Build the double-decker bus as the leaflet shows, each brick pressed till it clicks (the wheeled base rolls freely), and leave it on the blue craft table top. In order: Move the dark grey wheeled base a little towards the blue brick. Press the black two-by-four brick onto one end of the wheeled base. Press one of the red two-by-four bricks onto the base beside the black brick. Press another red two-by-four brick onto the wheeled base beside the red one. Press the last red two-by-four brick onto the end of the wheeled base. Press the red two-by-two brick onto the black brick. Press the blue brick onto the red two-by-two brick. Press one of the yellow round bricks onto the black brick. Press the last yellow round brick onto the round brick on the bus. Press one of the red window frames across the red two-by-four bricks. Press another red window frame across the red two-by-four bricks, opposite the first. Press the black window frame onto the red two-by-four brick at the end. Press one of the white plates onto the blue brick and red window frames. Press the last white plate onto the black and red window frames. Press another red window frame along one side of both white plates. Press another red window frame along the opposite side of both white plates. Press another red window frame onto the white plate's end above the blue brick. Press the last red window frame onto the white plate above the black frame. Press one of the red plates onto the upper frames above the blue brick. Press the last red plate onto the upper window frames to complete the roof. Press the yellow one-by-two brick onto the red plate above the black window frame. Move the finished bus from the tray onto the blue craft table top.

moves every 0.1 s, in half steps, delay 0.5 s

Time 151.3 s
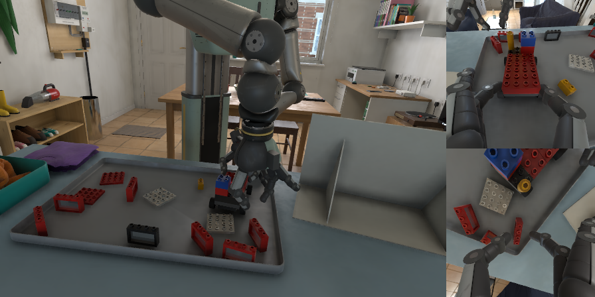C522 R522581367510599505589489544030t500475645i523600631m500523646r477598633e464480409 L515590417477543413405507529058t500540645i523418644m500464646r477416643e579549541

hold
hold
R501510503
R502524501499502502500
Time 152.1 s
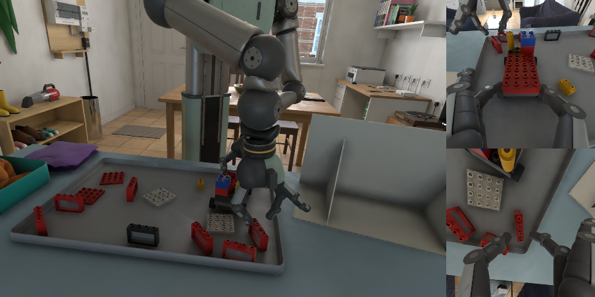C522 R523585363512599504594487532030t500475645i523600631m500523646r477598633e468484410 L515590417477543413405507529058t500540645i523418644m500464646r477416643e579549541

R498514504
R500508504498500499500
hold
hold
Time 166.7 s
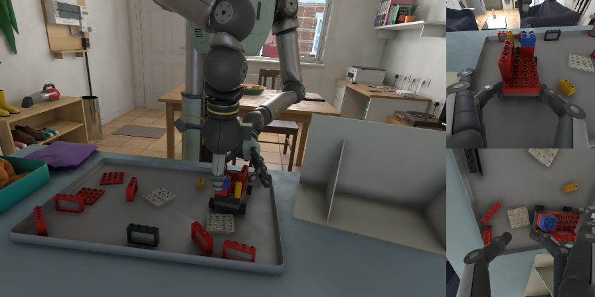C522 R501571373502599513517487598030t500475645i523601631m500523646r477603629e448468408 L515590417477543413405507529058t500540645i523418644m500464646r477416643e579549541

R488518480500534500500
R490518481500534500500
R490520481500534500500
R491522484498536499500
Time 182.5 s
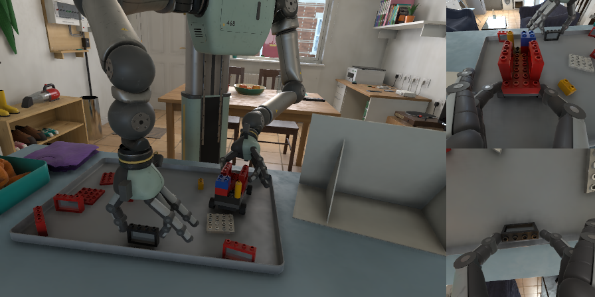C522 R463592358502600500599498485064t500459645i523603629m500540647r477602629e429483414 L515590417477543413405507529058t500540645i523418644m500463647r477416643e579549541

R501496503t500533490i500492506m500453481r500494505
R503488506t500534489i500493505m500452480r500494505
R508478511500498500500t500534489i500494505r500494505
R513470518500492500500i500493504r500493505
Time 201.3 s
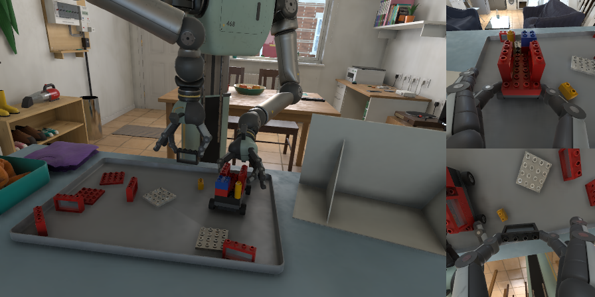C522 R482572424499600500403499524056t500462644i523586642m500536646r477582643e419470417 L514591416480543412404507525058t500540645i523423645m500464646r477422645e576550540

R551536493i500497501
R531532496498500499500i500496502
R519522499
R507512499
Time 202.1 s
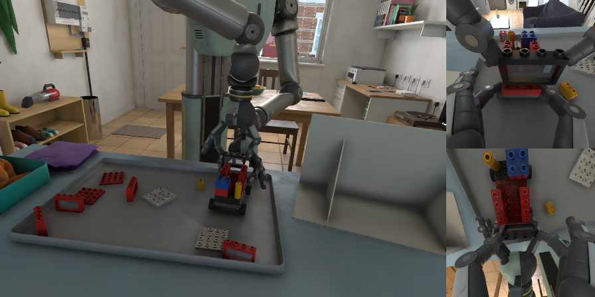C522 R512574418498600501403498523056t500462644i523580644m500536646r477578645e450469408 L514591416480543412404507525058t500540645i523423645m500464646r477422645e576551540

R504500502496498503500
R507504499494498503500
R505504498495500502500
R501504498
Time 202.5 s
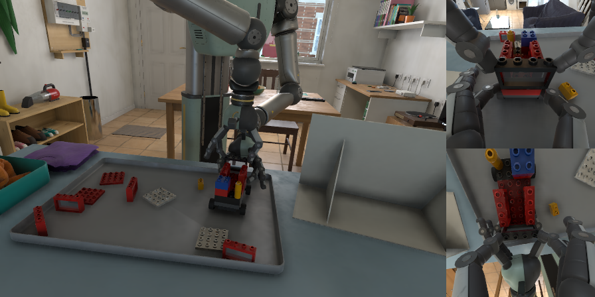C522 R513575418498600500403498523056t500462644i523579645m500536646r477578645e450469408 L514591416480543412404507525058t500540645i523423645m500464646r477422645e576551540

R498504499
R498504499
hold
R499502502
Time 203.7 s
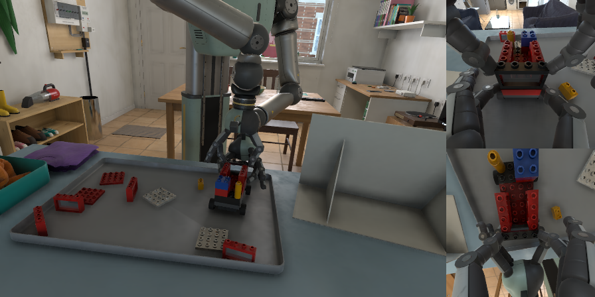C522 R514578417497600497403498522057t500462644i523579645m500536646r477578645e452470408 L514591416480543412404507525058t500540645i523423645m500464646r477422645e576551540

R498500499
R500500500
R502502501
R501506503
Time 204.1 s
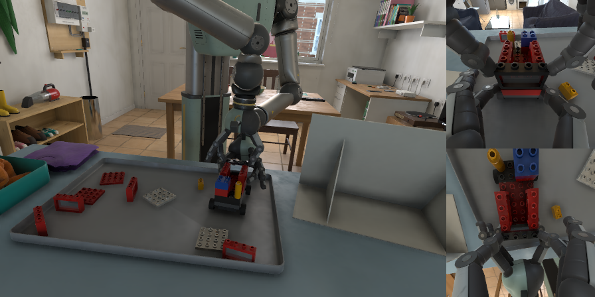C522 R514578417497600497403498522056t500462644i523579645m500536646r477578645e453471408 L514591416480543412404507525058t500540645i523423645m500464646r477422645e576551540

R501510503
R501514503
R499516502
R499516502
R499518502
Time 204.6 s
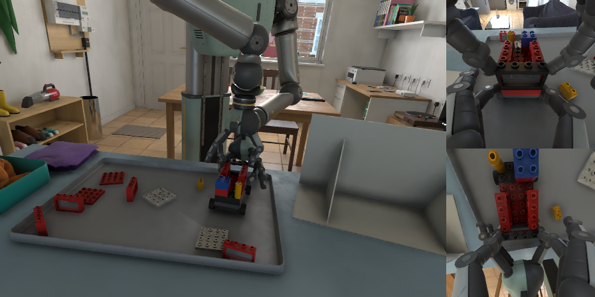C522 R514578417497600497403498522056t500462644i523579645m500536646r477578645e452471408 L514591416480543412404507525058t500540645i523423645m500464646r477422645e576551540

R499520502
hold
R499512502
R499506502
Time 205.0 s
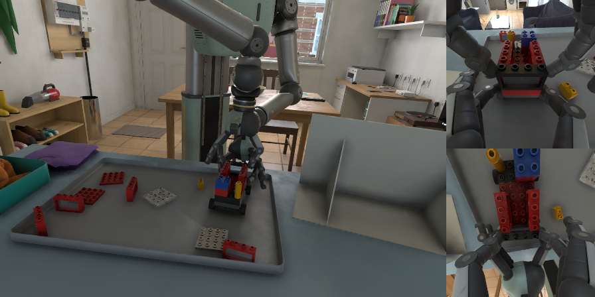C522 R514579417497600497403498522056t500462644i523579645m500536646r477578645e453471408 L514591416480543412404507525058t500540645i523423645m500464646r477422645e576551540

R499498502
R499496502
R499494502
hold
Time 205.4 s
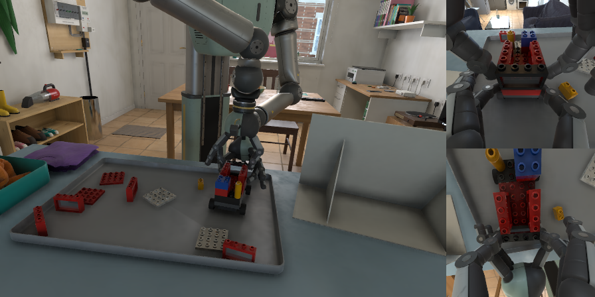C522 R514580417497600497403498522056t500462644i523579645m500537646r477578645e453472408 L514591416480543412404507525058t500540645i523423645m500464646r477422645e576551540

hold
hold
Rt500517497m500473494
Rt500499500m500499500
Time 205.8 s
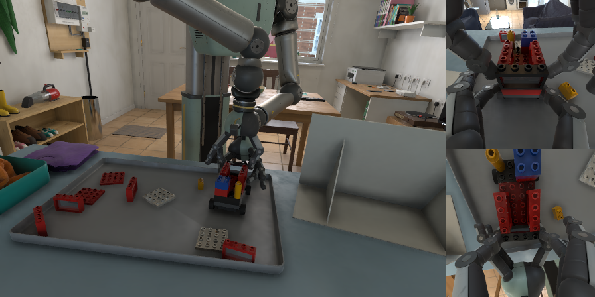C522 R514579417497600497403497522056t500462644i523579645m500536646r477578645e453472408 L514591416480543412404507525058t500540645i523423645m500464646r477422645e576551540

Rm500501500
hold
Rt500500499
Rt500499500m500499500
Rt500495500i500502499m500503500r500502499
Rt500491501i500512493m500507500r500512494
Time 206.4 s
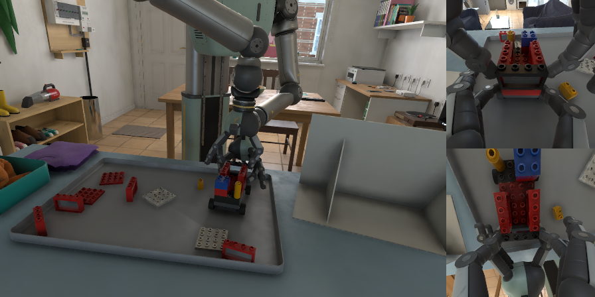C522 R514579417497600497403498522060t500461644i523579645m500538647r477578645e453471408 L514591416480543412404507526058t500540645i523423645m500464646r477422645e576551540

R498492499t500486501i500524484m500499500r500525484
R497482492t500495501i500519488m500493499r500519488
R493468478t500508500i500507495m500474495r500507495
R488458458500498500500t500496500i500505496m500499500r500505495
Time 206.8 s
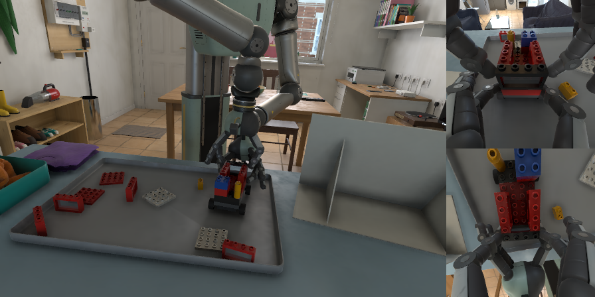C522 R514579417497600497403498522062t500460644i523579645m500539647r477578645e453471408 L514591416480543412404507526058t500540645i523423645m500464646r477422645e576551540

R483460434500496500500t500498499m500503501e472470501
R475472414503494499500t500499499m500506502r500505496e478474504
R473488402503492499500t500506500
R471504396501494498500t500510500
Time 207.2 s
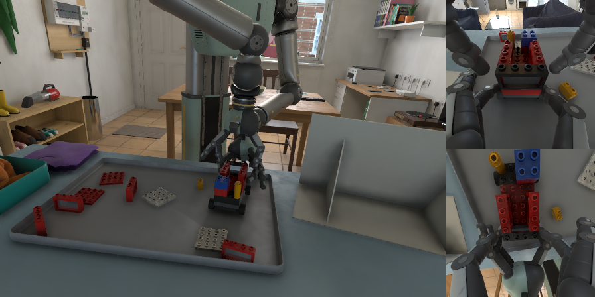C522 R513577415497600497403498522071t500450645i523599632m500538646r477598633e451469408 L514591416480543412404507526058t500540645i523423645m500464646r477422645e576551540

R471518396501494498500t500511500
R473530402501494498500t500505500m500492499r500499501
R476540408500494500500t500516498i500497502m500474493r500496504
R479546419498494499500t500501500i500500499m500501500r500499500
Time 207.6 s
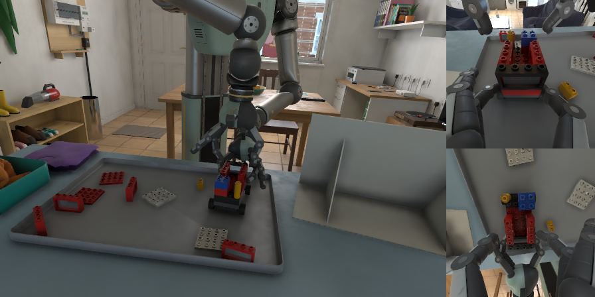C522 R508570396498600498402498518065t500452645i523602629m500534646r477603629e445464409 L514591416480543412404507526058t500540645i523423645m500464646r477422645e576550540

R483544434499494497500t500503500i500501499r500501499
R487536457501494498500
R492524480
R498510495498498499500
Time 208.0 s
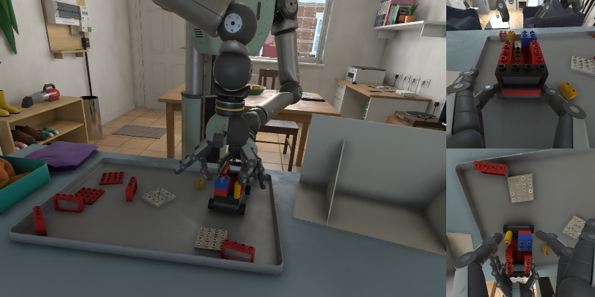C522 R502576374499600500401499513046t500462645i523602630m500526645r477602630e448468408 L514591416480543412404507526058t500540645i523423645m500464646r477422645e576550540

hold
R499498502
L502500501
hold
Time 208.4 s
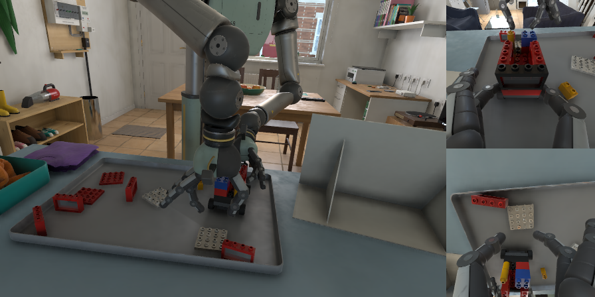C522 R499584363500600501400500509050t500464645i523603629m500532646r477603629e454473408 L514591416480543412404507526058t500540645i523423645m500464646r477422645e576550541

hold
R499510502
R496524503500502500500
R496536503
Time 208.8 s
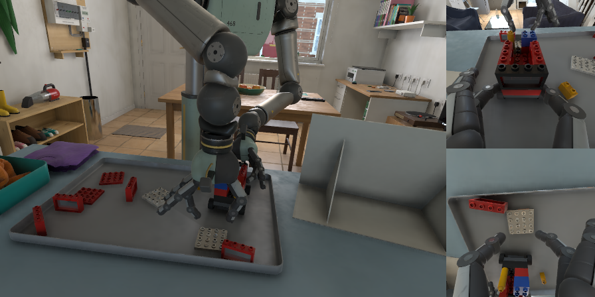C522 R499585363500600500400500509051t500465645i523603629m500533646r477603629e453473408 L514591416480543412404507526058t500540645i523423645m500464646r477422645e576550540

R496538503500502500500
R497532501
R501524503
R501514503
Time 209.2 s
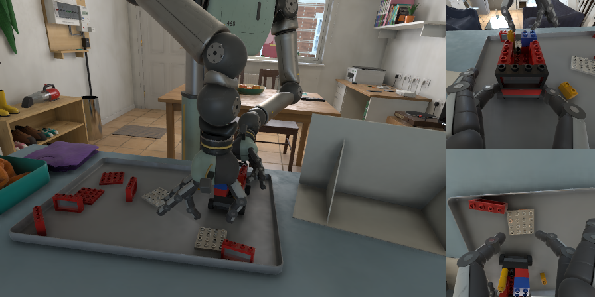C522 R499587363500600500400500509051t500465645i523603629m500533646r477603629e454475408 L514591416480543412404507526058t500540645i523423645m500464646r477422645e576550540

R499508502
R499502502 Lt500481495m500527494
hold
Rt500501500m500499500
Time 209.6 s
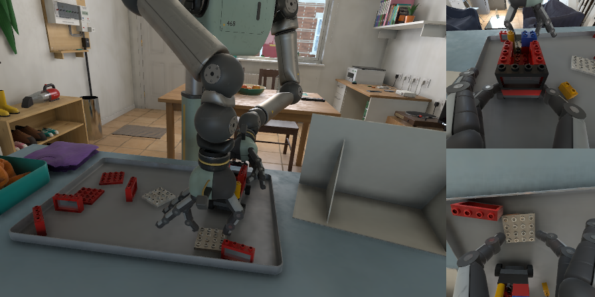C522 R498595363500600501401500510051t500465645i523603629m500533646r477603629e457480409 L514591416480543412404507526058t500540645i523423645m500464646r477422645e576550540

Rt500505500m500496500
hold
Rt500505500m500495500
Rt500505500m500496500
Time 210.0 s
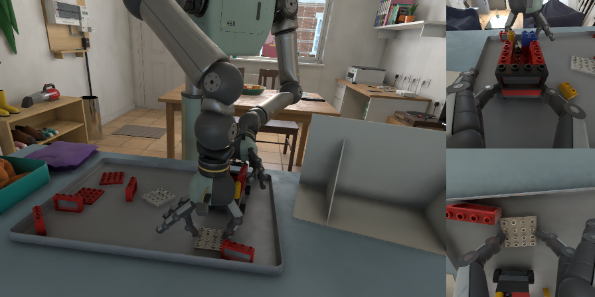C522 R498597363500600500401500510051t500465645i523603629m500533646r477603629e457481409 L514591416480543412404507526058t500540645i523423645m500464646r477422645e576550540

Rt500505500m500501500
Rt500505500
Rt500505500
Rt500505500
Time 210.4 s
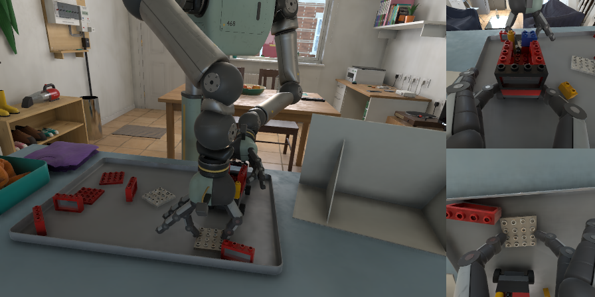C522 R498597363500600500401500510045t500468645i523603629m500530646r477603629e457481409 L514591416480543412404507526058t500539645i523423645m500464646r477422645e576550540

Rt500505500
Rt500505500
Rt500505500
Rt500505500
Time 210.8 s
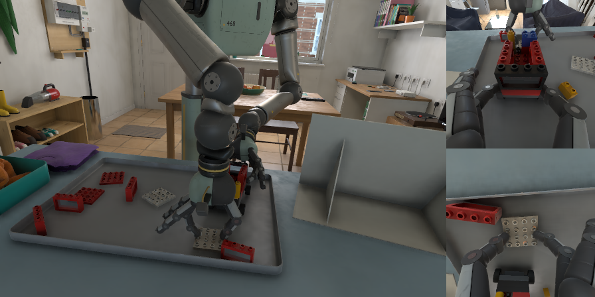C522 R498597363500600500401500510040t500472645i523603629m500530646r477603629e457481409 L514591416480543412404507526058t500539645i523423645m500464647r477422645e576550540

Rt500506500
Rt500506500m500500501
Rt500506499
Rt500503499m500496500
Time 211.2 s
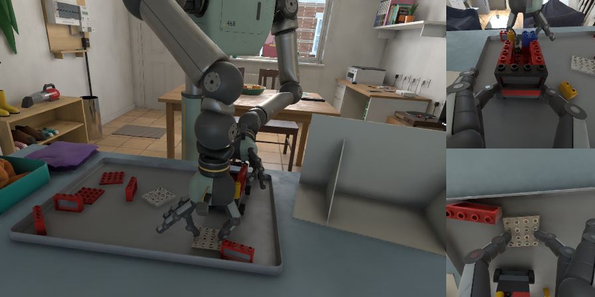C522 R498596363500600500401500510038t500476645i523603629m500531646r477603629e457481409 L514591416480543412404507526058t500539645i523423645m500464647r477422645e576550540

Rt500507497i500497503m500488497r500496503
Rt500512495i500494505m500480495r500494505
Rt500514495i500494505m500478494r500494505
R501498503i500494505r500494505
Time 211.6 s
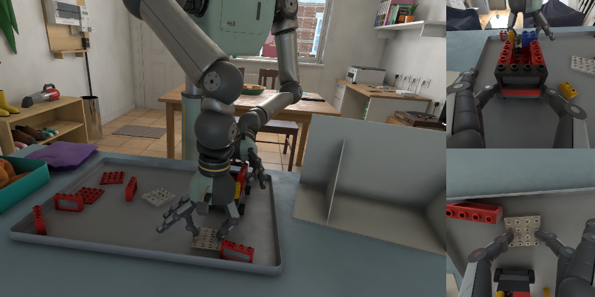C522 R498596363501600500401500510036t500480646i523603629m500533647r477603629e457481409 L514591416480543412404507526058t500539645i523423645m500464647r477422645e576550540

R503490508i500494505r500494505
R504478514i500494505r500493505
R505460521498502499500i500494505r500493504
R509444530500504500500r500493504
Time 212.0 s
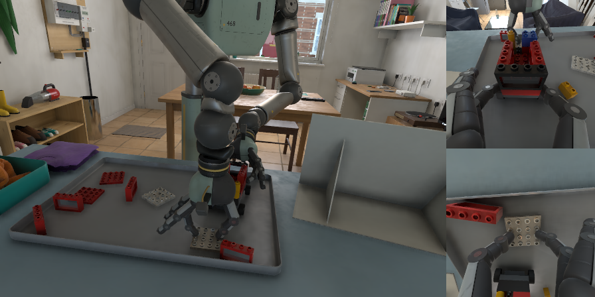C522 R498596363500600500401500510035t500480645i523598633m500533647r477598633e457481409 L514591416480543412404507526058t500539645i523423645m500464647r477422645e576550540

R512424538499506502500r500493504
R515410549501506503500r500493504
R516406556502506501500r500493504
R517412561502506501500e476452503
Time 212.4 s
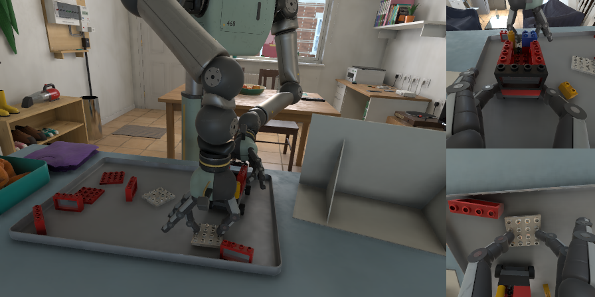C522 R499591366501600500401501511035t500480645i523591639m500533647r477589639e454477408 L514591416480543412404507526058t500539644i523423645m500464647r477422645e576550540

R522426570500506500500i500501499r500496502
R524446578502506501500
R522486575502508501500
R518520559502508501500
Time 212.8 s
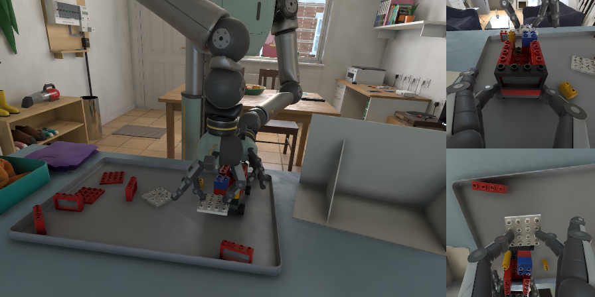C522 R502574375500600500401500515035t500480645i523588641m500533647r477582643e446468409 L514591416480543412404507526058t500539644i523423645m500464647r477422645e576550540

R510532537
R508526520500502500500
R502516513500502500500
R501504507
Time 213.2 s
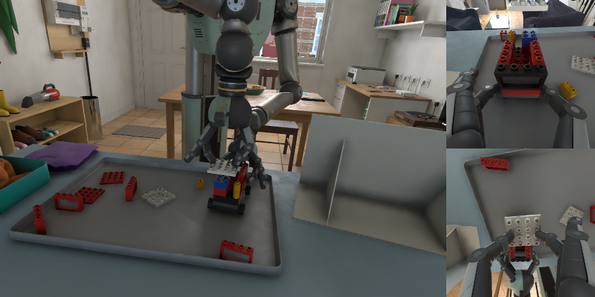C522 R506564390500600500402500521035t500480645i523585643m500533647r477579645e442462409 L514591416480543412404507526058t500539644i523423645m500464647r477422645e576550540

hold
hold
hold
R507506499501502498500
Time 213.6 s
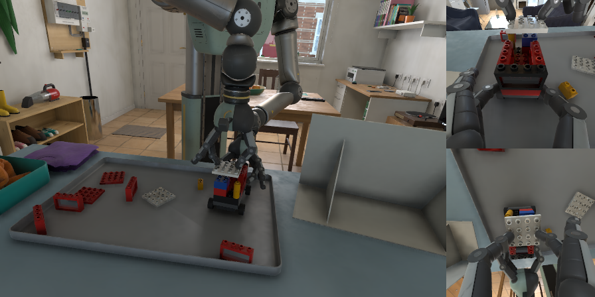C522 R508570395499600500403499523035t500480645i523584643m500533647r477579645e444465409 L514591416480543412404507526058t500539644i523423645m500464647r477422645e576550540

R511512497501504498500
R509512500
R504508502
R501506503
hold
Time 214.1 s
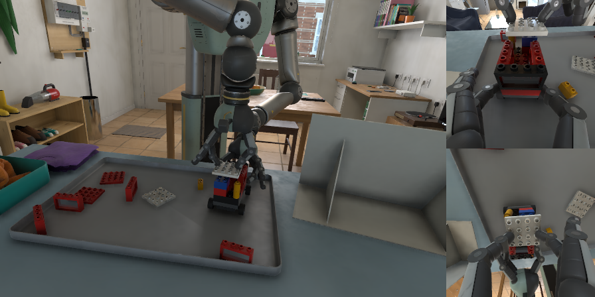C522 R508570395500600501403499523035t500480645i523584643m500533647r477579645e444466409 L514591416480543412404508526058t500539644i523423645m500464647r477422645e576550540

R500500500
hold
R502502501
R504500505
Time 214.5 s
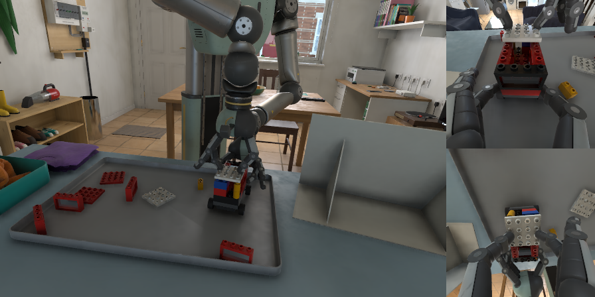C522 R509573395500600501403500525035t500480645i523584643m500533647r477579645e445467409 L514591416480543412404508526058t500539644i523423645m500464647r477422645e576550540

R503500506
R501502507
R497502505
R495502504
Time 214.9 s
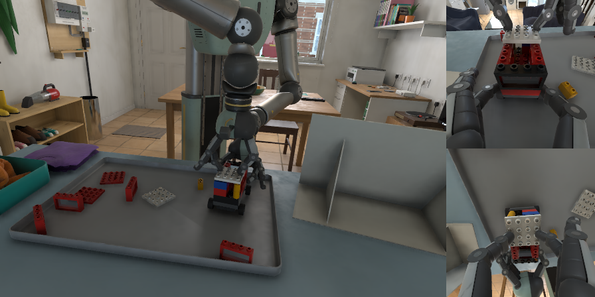C522 R510573394500600501403500525035t500480645i523584643m500533647r477579645e446467409 L514591416480543412404508526058t500539644i523423645m500464647r477422645e576550540

R497502501
hold
R499504502
R499508502 Lt500482497m500529493
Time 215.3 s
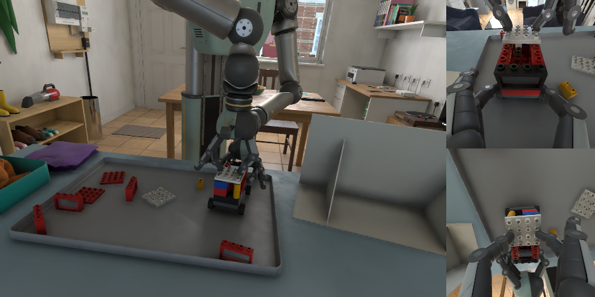C522 R510573395500600501403500525035t500480645i523584643m500533647r477579645e446468409 L514591416480543412404508526058t500539644i523423645m500464647r477422645e576550540

R498516504
R498522504
R499528502
R498530504500500500500
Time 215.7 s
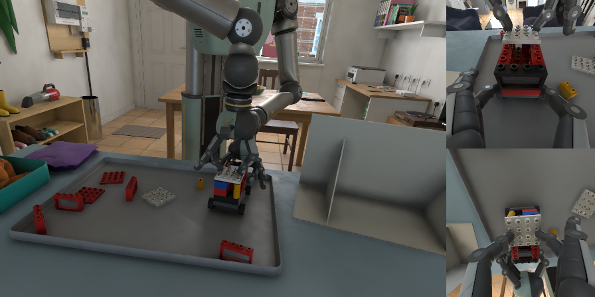C522 R510573395500600501403500525035t500480645i523584643m500533647r477579645e445468409 L514591416480543412404508526058t500539644i523423645m500463647r477422645e576550540

R496532503
R495534502
R494536503
R494532503
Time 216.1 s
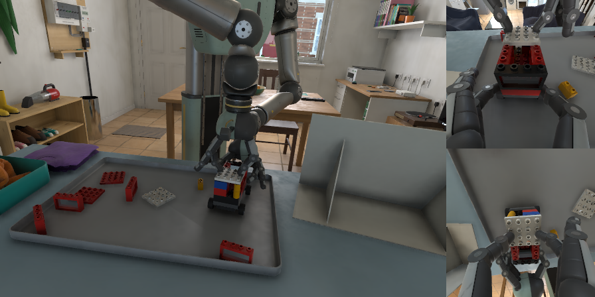C522 R510574395500600501403500525036t500481645i523584643m500534646r477579645e446468409 L514591416480543412404508526058t500539645i523423645m500464647r477422645e576550540

R492522503
R492512503
R494506503
R494500503
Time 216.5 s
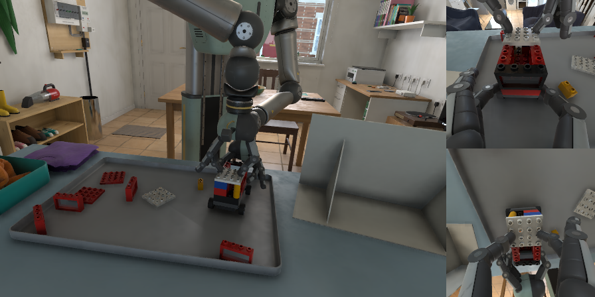C522 R510575395500600500403500525036t500483644i523584643m500536646r477579645e447469409 L514591416480543412404508526058t500539645i523423645m500464647r477422645e576550540

hold
hold
hold
Rt500510496i500506496m500479495r500501499
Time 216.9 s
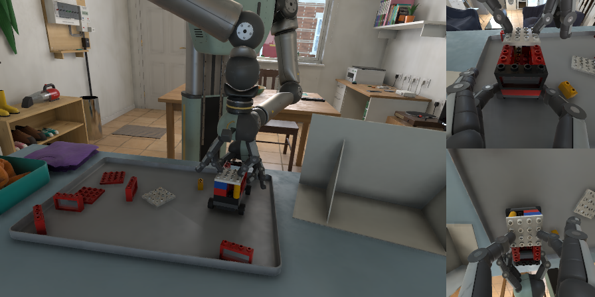C522 R510574394500600501403500525036t500482644i523584643m500535646r477579645e446469409 L514591416480543412404507526058t500539645i523423645m500464647r477422645e576550540

Rt500500499i500507495m500487498r500511494
Rt500489500i500513491m500496500r500514492
Rt500485500m500499500r500518489
Rt500484500m500501500r500515490
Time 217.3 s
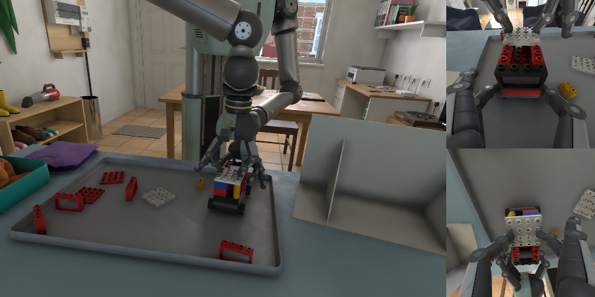C522 R510574394501600501403500525035t500481645i523584643m500534647r477579645e445468409 L514591416480543412404508526058t500539645i523423645m500464647r477422645e576550540

Rt500486500i500504497r500511491
Rt500495500i500504496
Rt500499500i500504496
R498494504r500503498
